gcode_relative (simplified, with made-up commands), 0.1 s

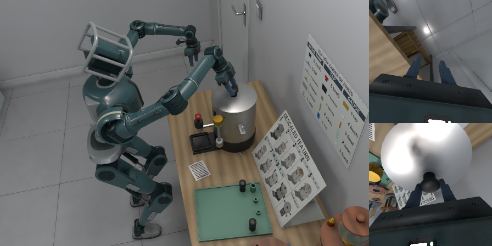R 594 -120 333, 37 -21 -91, 50 87 0, 44. L 488 417 132, 1 0 -100, 65 76 1, 44. Base. Camera 287 -1345 1432, 3 70 -71, 98 -16 -11

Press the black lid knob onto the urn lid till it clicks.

T1 G91 G1 X0.7 Y-0.6 Z20.0 A0.1 B-0.9 C-0.1 S30.7
